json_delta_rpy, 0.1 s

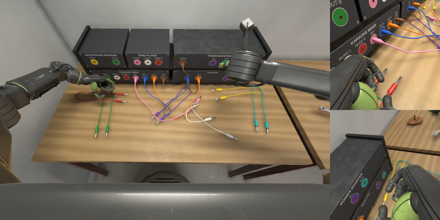R 523 -242 269, 71 23 -67, 17 -97 -17, 14, tips 17 27 106, 17 68 108, 6 44 74, -10 40 66, -22 39 59. L 533 289 70, -35 -38 -85, -76 65 2, 15, tips 17 -26 106, 17 -68 107, 6 -44 74, -10 -41 66, -21 -39 60. Base. Head 0 58. Camera 92 1 641, 52 0 -85, 0 -100 0

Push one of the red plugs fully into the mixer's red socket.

{"left": {"position": {"x": 12.4, "y": -2.0, "z": -8.0}, "rotation": {"roll": -0.3, "pitch": -0.2, "yaw": 7.1}}}
